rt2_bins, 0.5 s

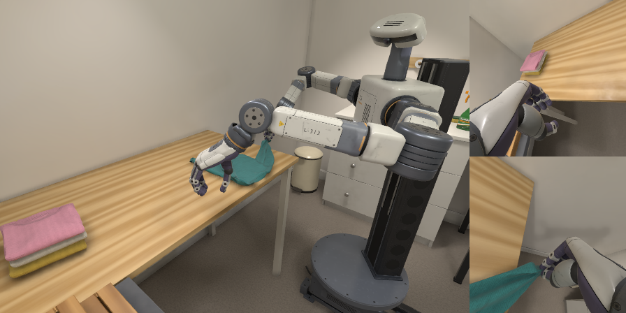R 475 -309 809, 0 0 -100, 55 -84 0, 0, tips 13 39 125, 22 50 126, 3 49 126, -12 47 121, -27 49 109. L 651 455 961, 0 0 -100, -100 3 0, 32, tips 15 -23 124, 21 -70 125, 4 -70 125, -12 -71 122, -28 -73 109. Base. Camera 557 1024 1315, 6 -90 -42, -100 -7 1

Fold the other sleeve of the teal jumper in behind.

0 144 133 172 129 127 149 254 128 128 128 128 128 128 128 128 128 128 128 128 128 128 128 128 128 128 128 128 128 171 128 128 128 128 128 128 128 128 128 128 128 128 128 128 128 128 128 128
